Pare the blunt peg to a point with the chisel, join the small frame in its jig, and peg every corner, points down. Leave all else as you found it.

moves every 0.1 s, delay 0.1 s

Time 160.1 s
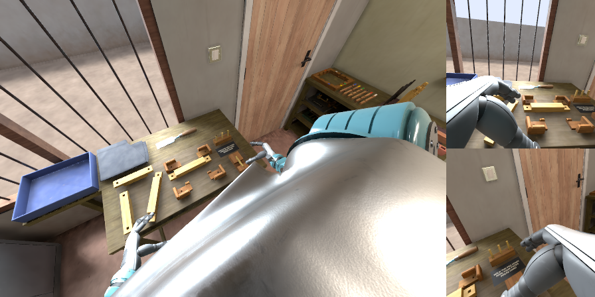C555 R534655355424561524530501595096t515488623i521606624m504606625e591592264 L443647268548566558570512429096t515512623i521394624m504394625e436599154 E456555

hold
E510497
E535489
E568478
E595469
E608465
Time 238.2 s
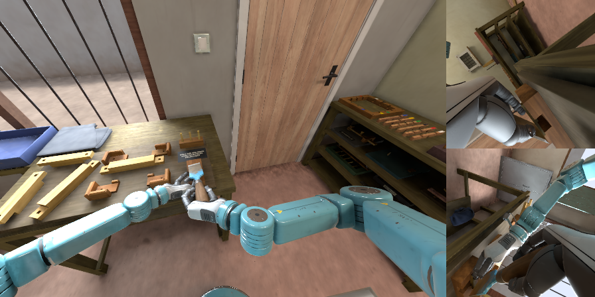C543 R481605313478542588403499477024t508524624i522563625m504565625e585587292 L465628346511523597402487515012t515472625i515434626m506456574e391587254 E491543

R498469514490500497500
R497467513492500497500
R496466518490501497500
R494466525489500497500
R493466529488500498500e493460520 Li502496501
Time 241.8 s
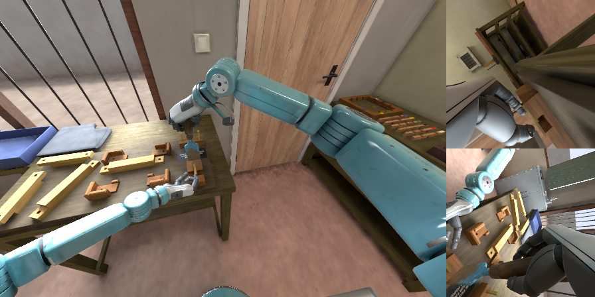C543 R469570354488585551403500477025t511525624i522564625m504565625e562546313 L465628346512523597402487515011t515472625i515435626m506456574e391587254 E491543

R497507505
R499511501500500500500
R500510498499500500500
R501507496499500499500
R502505493499500499500t503521494i499488496m501490495 Li502498501
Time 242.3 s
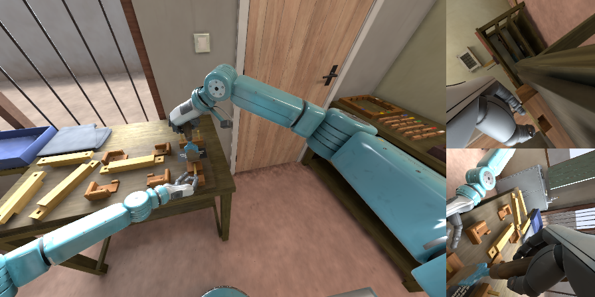C543 R468574355488586550403499477024t511525624i522564625m504565625e560548313 L465628346512523597402487515011t515472625i515435625m506456574e391587254 E491543

R503505490498500499500
R503506490
R502505492497500500500
hold
hold
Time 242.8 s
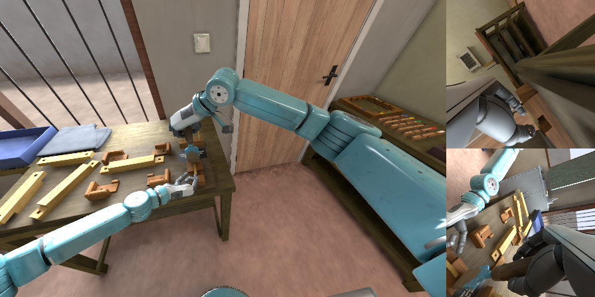C543 R469575351488586549403500477024t509524624i522563624m504565625e563549313 L465628346512523597402487515011t515472625i515435625m506456574e391587254 E491543

R500503500t506523494i499490497
hold
R500503501497500499500 L499508499
R500502502496500499500 L500504500497497501500
R499501503495500499500 L500500500497495501500
R499500503494500499500 L500495501497494502500i501498500
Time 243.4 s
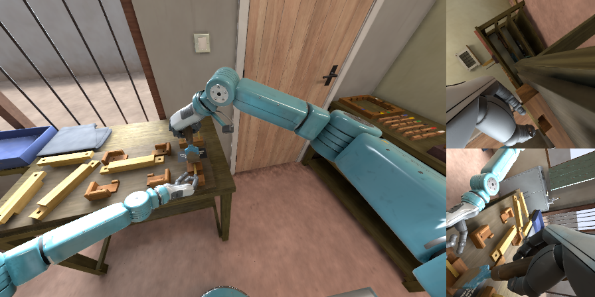C543 R469575351488587549403500477024t510524624i522563625m504565625e563549313 L465627346509525596402488513011t515472625i516434626m506456574e391586254 E491543

R499500502494500499500 L501493502498493501500
R500501502494500499500 L503494504498490498500
R501501501494500499500t507523494i498490497m501490495 L507498506497487496500i499501500e509504508
R501501501494500499500 L508500508496486494500i499502500e513507508
R501502502493500499500 L508501508497486494500e516511506
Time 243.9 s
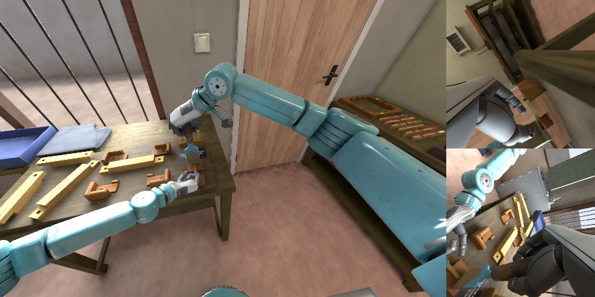C543 R469574352489589544403500477024t509524624i521563625m504565625e561548313 L466625348494529595401491496012t515472625i516433626m506456574e391584258 E491543

R501502502493500498500 L507502508497486494500i499501500e517513504
R501502501494500498500 L507502507497487494500e517512504
R501503501494500499500 L505501505498492496500
R502503502493501499500t509523494i500490497
L500501500500499500500
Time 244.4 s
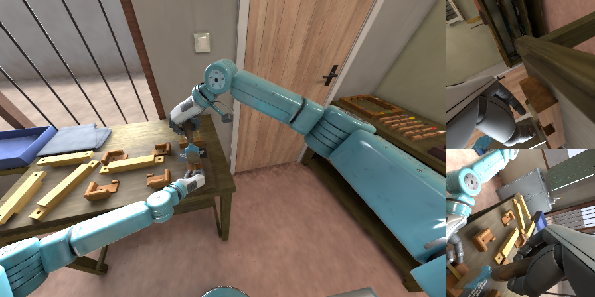C543 R469574353490592539403500476025t510524624i520563625m504565624e559547313 L469626351478535591403499477011t515472625i515434626m506456574e399589261 E491543

hold
hold
hold
R501504499496500499500 L501503501497501499500
R501503498 L501506501494501498500
R502502497495500499500 L500508501495501498500
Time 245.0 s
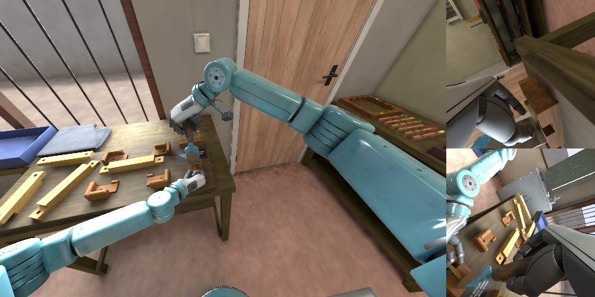C543 R470574353491592537403500477025t512524624i521563625m505565624e558547313 L469627351478536591403499477011t515472625i515434626m506456574e399589261 E491543

R502502497 L500508500
L500506500
Rt503524493m500491496
hold
hold
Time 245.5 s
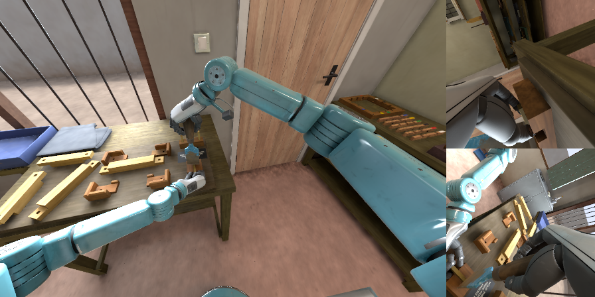C543 R470573352492593535403500477025t514523625i521563625m505564624e558546313 L469630351479541589403500477011t515472625i515434626m506456574e400589262 E491543

Lt500495500i501506500
hold
Lt500495500i501507500
Lt500495500i500505500
Rt502524493 Lt500497499i500504499
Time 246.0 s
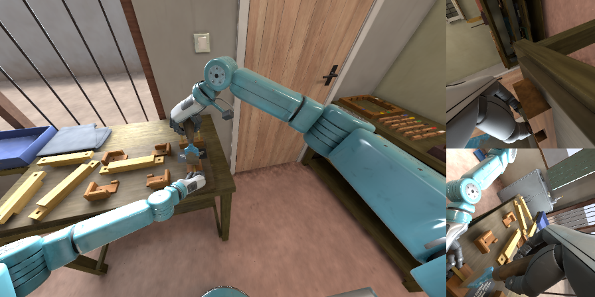C543 R470573352492593535403500477025t514524625i521563625m504564624e558546313 L469630351479541589403500477004t515467625i516440626m506456574e400589262 E491543

L500501500t501489497i502512496m500500498
Lt501488496i502513495m500500497
Lt501487495i502513495m500500497
Lt501486495m500500497
Lm500500497
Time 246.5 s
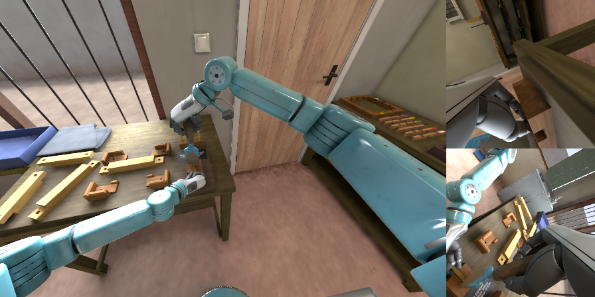C543 R470573352492593535403500477025t513524625i521563625m504564624e558546313 L469630351479540589403500477000t515464624i516444625m506456571e400589262 E491543

L500501500i502513495m500500497
Rt501523493i499491497 L500503500m500500497
L500504501m500500497
L500506501m500500497
Lt502487496m500500497
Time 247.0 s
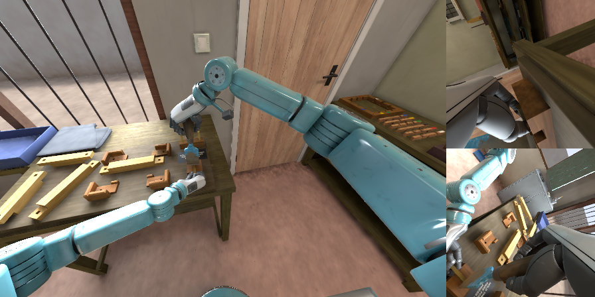C543 R470573352492594534403500477025t512524624i520563625m504564624e558546313 L469630351480540589403500478000t514464624i516444625m506456567e400589262 E491543

L500506500
Lt503487496i502512495m500499497
hold
Li502512496
R501502502 Lt504487496
R501500504498500499500 Lt504486495i502513495
R502498507 Lt504487496
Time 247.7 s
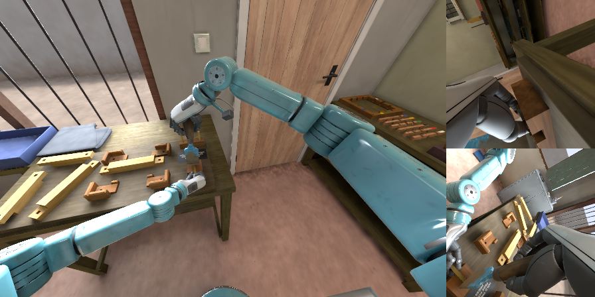C543 R470573352492594534403500477025t512524624i520563625m504564624e558546313 L469631351479540589403500477000t514464624i516444625m506455563e400590261 E491543

R501497508497500500500 Lt504488496i502511496
R501495507
R501492505498500499500
R500490503498500499500
R500492500497500499500
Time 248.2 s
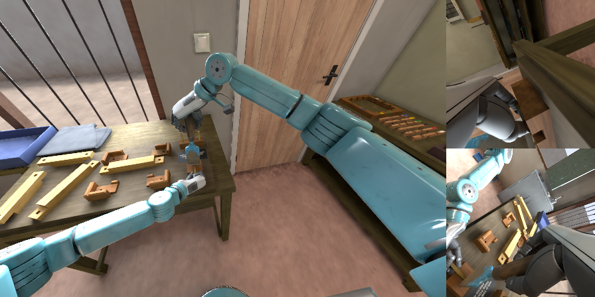C543 R471572355493595531403500477025t513524624i520564625m504565624e556545313 L469630351480540589403501477000t514464624i516444625m506455563e400590261 E491543

R500497498 Li502510496
R500501498499501500500t500523494 Lt504489496
R500504499
R501506500 Lt504488496i502512496
R501507500e503500501 Lt504485495i502515494
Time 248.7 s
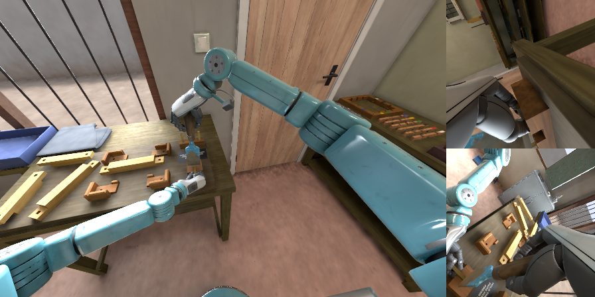C543 R471571354494596528403500477025t512524624i521564625m504565624e555544313 L469630351480540589403501478000t514464624i516444625m506455563e400590261 E491543

R501510500 Lt505483494i503517493
R501512501
R501515502 Li503516494
R501517502 Lt505484495i503515494
R501518502t506524493i500489497m500495499 Lt505485495
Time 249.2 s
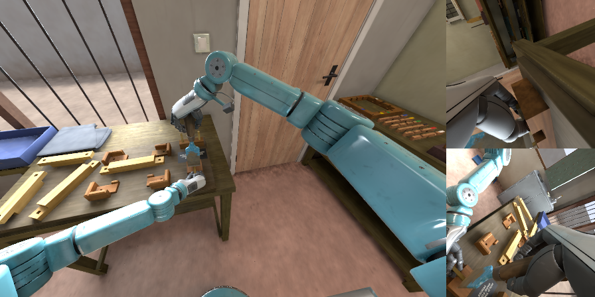C543 R471572354492595529403499477025t510524624i520563624m504564624e556544314 L469630352479540589403500477000t515463624i516444625m506455563e400590262 E491543

Lt504486495i502515494
Lt504487496i502513495
Lt504488496
L499506500t504490497i502510496
hold
R502519502
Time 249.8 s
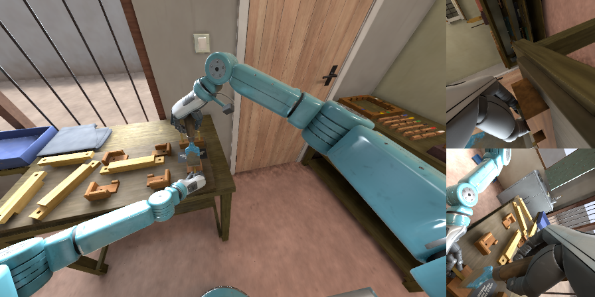C543 R471572353492595530403499478025t511523624i521562624m504564624e556544314 L469630352479540589403500477000t515464624i516444625m506455563e400590262 E491543

R502520501 Lt504488496i502513496
R502521501 Lt504487495i502513495
R502522502 Li502514495
R502523501 Lt504487496i502513495
R502523501498500498500
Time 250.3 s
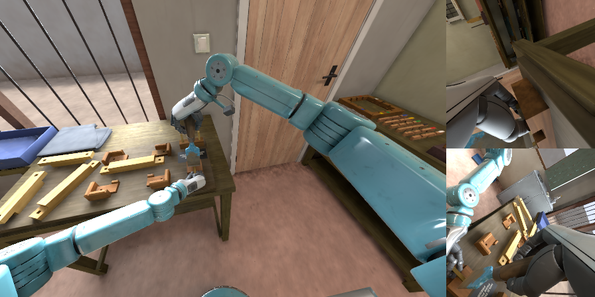C543 R471572353492595530403499477025t511523624i521562624m504564624e557545314 L469630352479540589403500477000t515463624i516444625m506455562e400590262 E491543

R502524501
R502525502
Lt505490497i502510496
Lt504491497i501509497
hold
Lt504490497i502511496
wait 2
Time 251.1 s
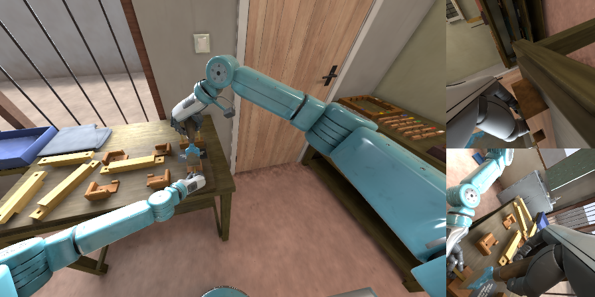C543 R471572352492594532403499477025t510523624i521562624m504564624e558545314 L469630352479540589403500477000t515463624i516443625m506455562e400590262 E491543

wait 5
Lt505489497i502512496
R502526505
hold
R502527505
R501528505 Lt504491497i501510497
Lt504492497i501509497
R502529505 Lt504493498i501508498
Lt504494498i501507497
R502529506496500498500 Li501507498m500500501
Lt504495499
Lt504493498i501509497
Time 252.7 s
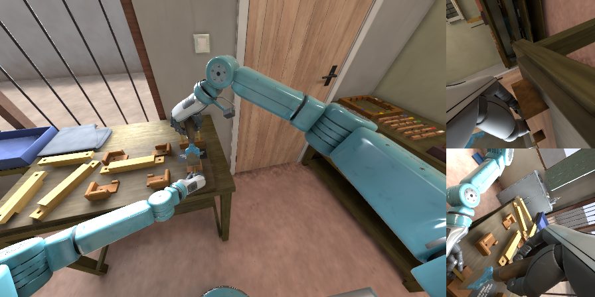C543 R471573352491594532403499477025t510523624i521561624m504564624e558546314 L469630352479540589403500477000t515464624i516443626m506455563e400590262 E491543

R502529505
Li501508497
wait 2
R504523501499500498500 Lt503492498i501509497m500500499
R505518496501500499500 Li502510497
R506518490504500500500 Lt504491497
R507518484506500501500
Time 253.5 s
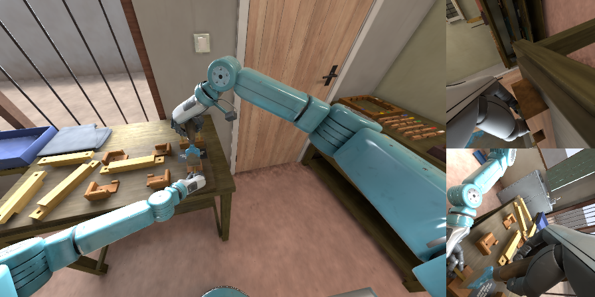C543 R472573349491593535403499477025t511523624i521562624m504564624e561546314 L469630351480540589403500478000t515464624i516443626m506455563e400589262 E491543

R507518481507500501500 Lt504492497i501509497
R506518481507500501500 Lt504493498i501508497
R506518481508500501500
R506518480508500501500 Lt503492498i501509497
R506519479508500501500 Lt504490497i502510496
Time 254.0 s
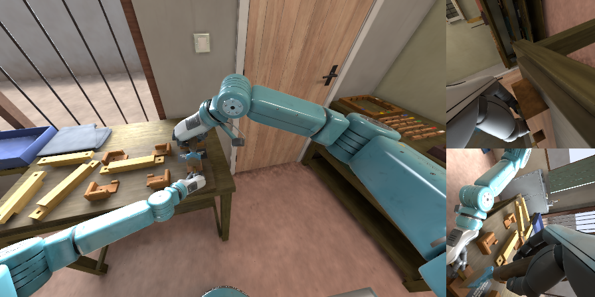C543 R475576339487585552403499477025t511523624i521562625m504565624e572550312 L469630351480540589403500478000t515464624i516443625m506455562e400589262 E491543

R506520478509500501500 Lt504489497i502511496
R506521478509500501500e512514494
R506522478509500501500e511515494 Li502512496
R506523478509501502500 Lt504489496
R506522480508501502500 Li502511496
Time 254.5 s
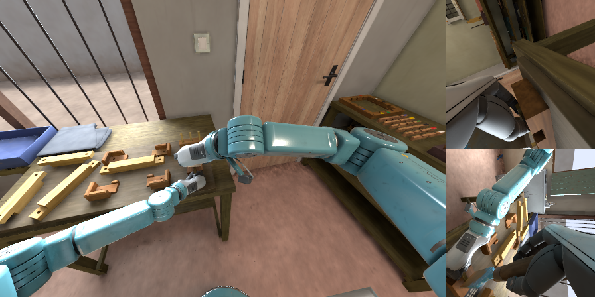C543 R478583327484572568403500477025t512524624i521563625m504565624e578557309 L469630351480540589403500478000t515464624i516444625m506455562e400589262 E491543

R504520487504500501500 Lt504490497
R501518495 Li502510496
R500517500
R500518503
R499516508 Lt504489496i502512496
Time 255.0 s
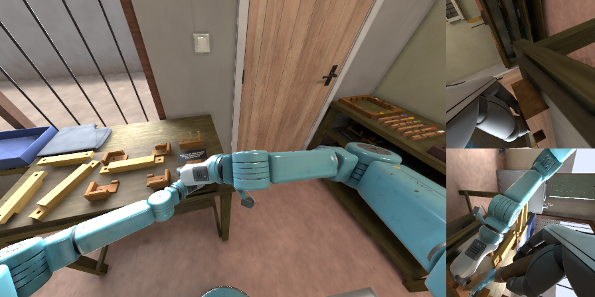C543 R479588322482565574403499477024t512523624i521562625m504564624e580565307 L469630352479540589403500477000t516463624i516443625m506455562e400589262 E491543

R499514513
R498513517
R498513518
R499511513
R499506506
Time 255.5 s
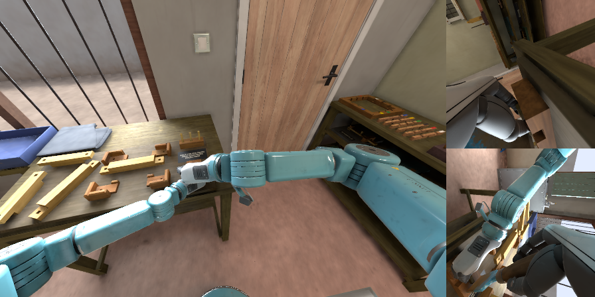C543 R478591325483565574403500478024t510524624i521561624m504565624e580566306 L469630351480540589403501478000t515464624i516444625m506455562e400589261 E491543

hold
hold
R499501505495500499500t508524494m500494498
R499496509493500498500
R497489517489500498500
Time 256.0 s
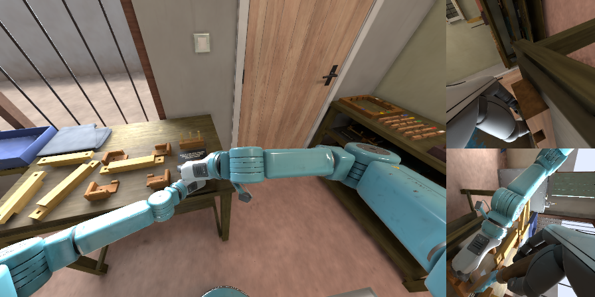C543 R478590327483567573403500477024t510524624i521561624m504565624e580565306 L469630351480540589403500478000t516464624i516444625m506455562e400589262 E491543

R496484523486500497500
R495482528484500497500
R494481530482500496500
R493482532481500496500
R492484533481501496500
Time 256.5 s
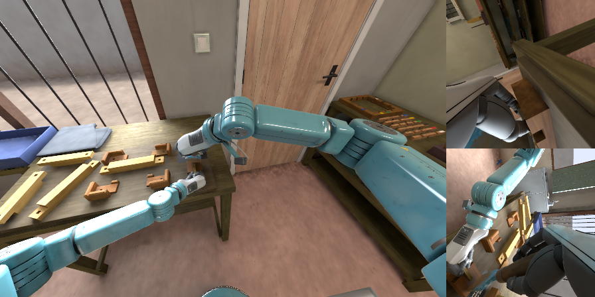C543 R476581338487582556403501477024t511524624i521562625m504565625e576553311 L469630351480540589403500478000t515464624i516444625m506455562e400589262 E491543

R492487531483502497500
R491489528485504498500
R490491521487509499500
R489493514490514499500
R489494509493517500500
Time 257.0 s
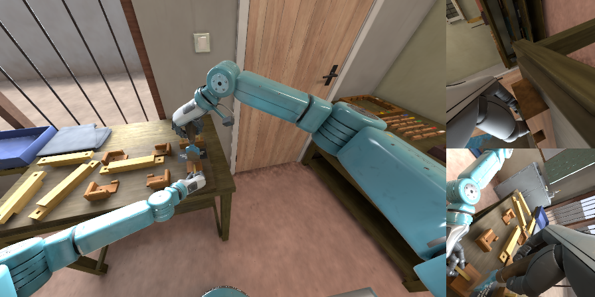C543 R471575351495594534401499486024t512524624i521562625m504565625e562545313 L469630351480540589403501478000t515464624i516444625m506455562e400589261 E491543

R489495507494518500500
R489494508494519500500t505523494i499488496e483487500
R489494508495519501500e483487500
R492493509495518501500e486490499
R495493511494518501500t502523493e486493498
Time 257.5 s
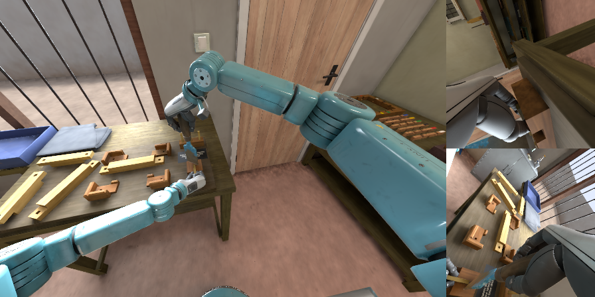C543 R466572354505597524402500519024t514524625i521563625m504565625e554540313 L469630351480540589403501478000t515464624i516444625m506455562e400589261 E491543

R497493512494518501500e487492498
R497493513494518502500e487492498
R498494513494518502500e486492498
R498493513494518502500e486492497
R499494513494518501500e484492496
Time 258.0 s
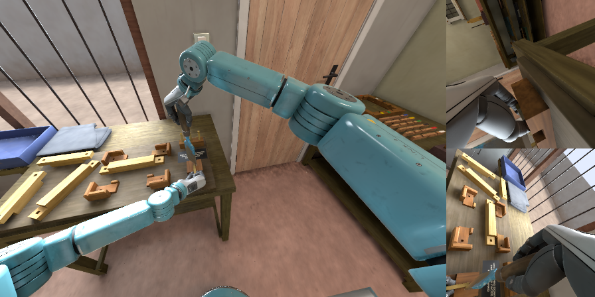C543 R465569360508599510413502550024t513524625i521563625m504565625e546536312 L469630351480540589403500478000t515464624i516444625m506455562e400589261 E491543

R499495512494518501500e485492495
R499495510496518501500t501522493e486492496
R499496507497518501500e490490496
R500498503498519501500e495488497
R501499500499519500500
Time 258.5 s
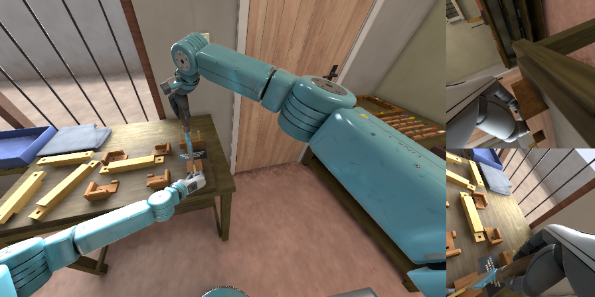C543 R465568364507600498434506575024t512524624i521563625m504565625e539532310 L469630351480540589403501478000t515464624i516444625m506455562e400589261 E491543

R502500499500518500500
R501499499501517500500
R501499499500513500500
R501499499500509500500
hold
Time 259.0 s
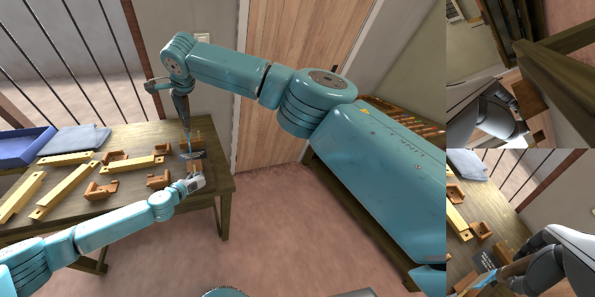C543 R465568364506600496459506591024t512524624i521563625m504565625e537529309 L469630351480540589403501478000t515464624i516444625m506455562e400589261 E491543

hold
hold
R500500500500503500500
R501502499500506500500
R502503498500508500500
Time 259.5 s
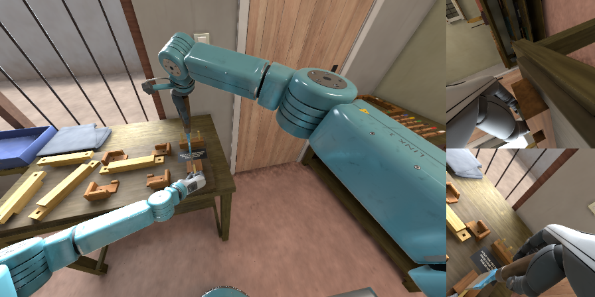C543 R465568363506600496463506593024t512524624i521563625m504565625e537529309 L469630351480540589403501478000t515464624i516444625m506455562e400589261 E491543

R502502498499508500500
R502502499499508500500
R502502499500507500500t501522493m501493497
hold
hold
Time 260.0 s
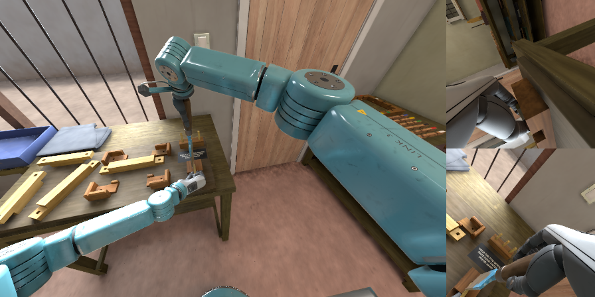C543 R467570362505600495476506597024t512524624i521563625m504565625e536529309 L469630351480540589403501478000t515464624i516444625m506455562e400589261 E491543

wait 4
R499498500
hold
hold
R500499500
hold
hold
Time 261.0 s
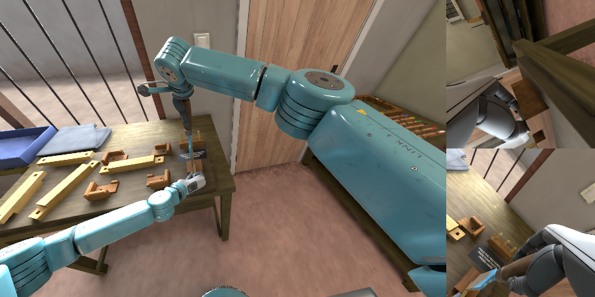C543 R466570362505600495476506597024t511524624i521562625m504565625e536529309 L469630351480540589403501478000t515464624i516444625m506455562e400589261 E491543

R500501500
R500504500
R500505501
R500505501
R500507500
R500510500
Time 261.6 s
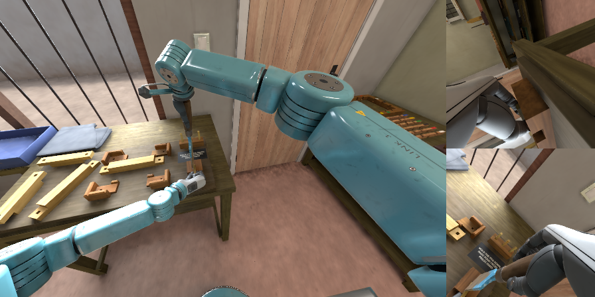C543 R466571363505600495476506597024t511524624i521562625m504565624e536530309 L469630351480540589403500478000t515464624i516444625m506455562e400589261 E491543

R500512500
R500514500e501503501
R500517500t506524493i500490496m500495498
R500519500
R500521500
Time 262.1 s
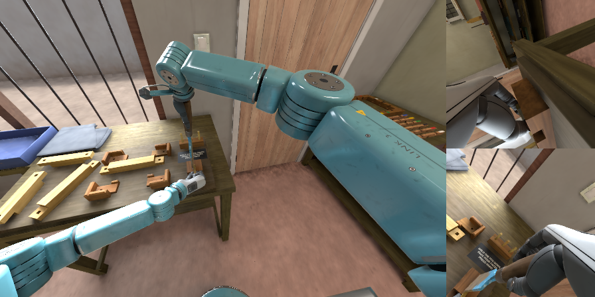C543 R466571363504600496476505597024t511523624i521561624m504564624e536529310 L469631352480540589403500478000t516464624i516444625m506455562e400590262 E491543

R499500502500500500500 L499501502500500500500
hold
L499502501
hold
hold
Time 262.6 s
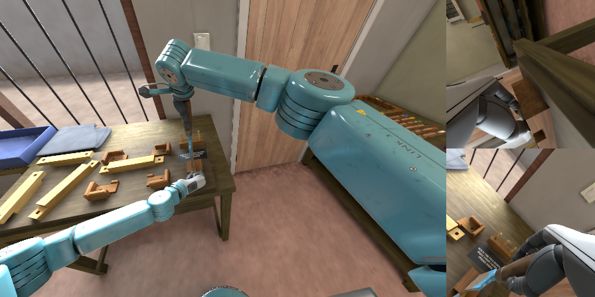C543 R467571363505600495476506597024t512524624i522562624m504565624e536529309 L469630351480539590403501478000t516464624i516444625m506455562e400589261 E491543

hold
hold
L500505500
L500507500
R500503501 L499509500
R500505501 L499511500
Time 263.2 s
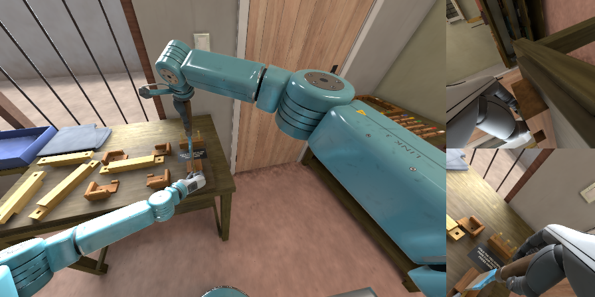C543 R466571363505600496476505597024t513524624i522562624m504565624e536529309 L469630352480539590403501478000t516464624i516444625m506455562e401590261 E491543

R500507502 L499511500
R499509502
R499511502 Lt501488496i502512495
R499513502
R500515502
R500517502 Lt503487496i502514495
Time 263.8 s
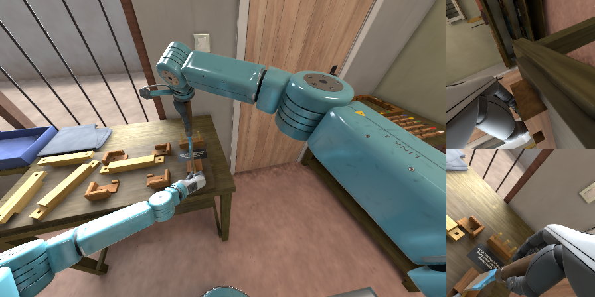C543 R466571364504600496476505597024t512524624i522561624m504564624e536530310 L469631352480539590403501477000t514464624i516444625m506455562e401591261 E491543

R500519501 Lt503485495i502515494
R499521501 Li503515494
R499523502
R499525502
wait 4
Lt503486496i502514495
hold
hold
Lt504487496i502513495
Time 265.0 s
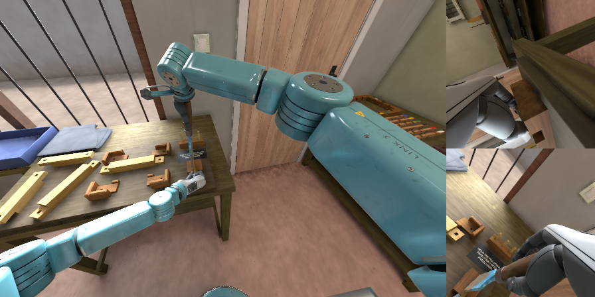C543 R466572364504600497476504597024t512523624i522561624m504564624e536530311 L469631353480539590403501477000t514464624i516444625m506455562e401591262 E491543

Lt504489497i502512496
Lt504490497i502510496
Lt504491497i502510497
Lt504492497i502509497
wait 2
R499521501 Lt504489497i502510496
R499516501 Lt504488497i502512496
R499508501499499499500 Lt504487496i502513495
R498500500499498499500 Lt502486496
R498495500499494500500 Lt502487496
R498492500500489500500 Lt502488496i502512495
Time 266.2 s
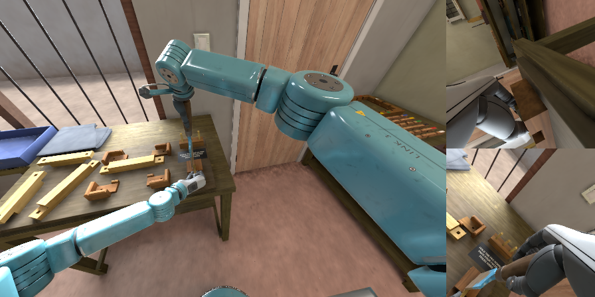C543 R466571362506600495474506596024t513524624i522562624m504565624e536530310 L469631352480539590403501477000t514464624i516444625m506455562e401590261 E491543

R499492501500485501500
R498495502500482501500 Lt503489497i502511496
R498499502500481500500e508502502 Li502512496
R498499501500480500500 Lt502488496i502513495
R499499501501480500500
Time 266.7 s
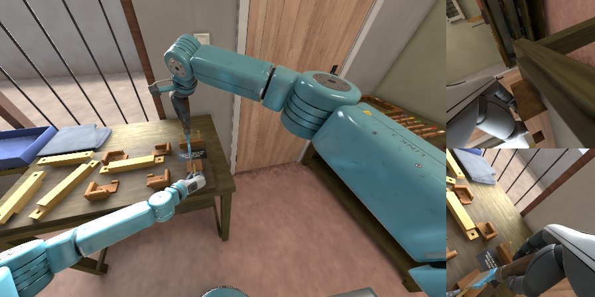C543 R465569362507600497447506584024t513524624i522563624m504565624e539530311 L469631352480539590403501477000t514464624i516444625m506455562e401590261 E491543

R500499500501481501500
R500500498501481501500 Li502512496
R501501497502481501500
R502500497502481500500t503523494m500494498e511503501
R502501497502481500500
